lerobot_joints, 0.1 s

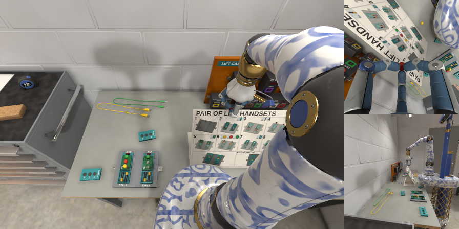R joints 24 -2 11 120 0 61 -118, 380 -70 305, 0 -1 -100, -27 96 0, 10, tips 0 -13 132, 12 6 132, -11 7 132. Torso joints 581. Base. Camera 12 151 795, 58 0 -82, 0 -100 0
{"j1.pos": 23.7, "j2.pos": -1.8, "j3.pos": 11.4, "j4.pos": 120.4, "j5.pos": 0.0, "j6.pos": 61.4, "j7.pos": -117.8, "grip.pos": 7, "thumb_x.pos": 0.0, "thumb_y.pos": -12.8, "thumb_z.pos": 132.0, "index_x.pos": 11.9, "index_y.pos": 6.3, "index_z.pos": 132.0, "middle_x.pos": -11.2, "middle_y.pos": 7.1, "middle_z.pos": 132.3, "t1.pos": 581.3, "forward.pos": 0.0, "left.pos": 0.0, "turn_left.pos": 0.0}

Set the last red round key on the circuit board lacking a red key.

{"j1.pos": 19.0, "j2.pos": -3.3, "j3.pos": 15.7, "j4.pos": 122.0, "j5.pos": 1.2, "j6.pos": 61.3, "j7.pos": -112.5, "grip.pos": 0, "thumb_x.pos": 0.0, "thumb_y.pos": -10.7, "thumb_z.pos": 130.6, "index_x.pos": 8.0, "index_y.pos": 4.2, "index_z.pos": 129.4, "middle_x.pos": -5.9, "middle_y.pos": 5.0, "middle_z.pos": 128.8, "t1.pos": 581.3, "forward.pos": -0.1, "left.pos": -0.1, "turn_left.pos": 0.0}
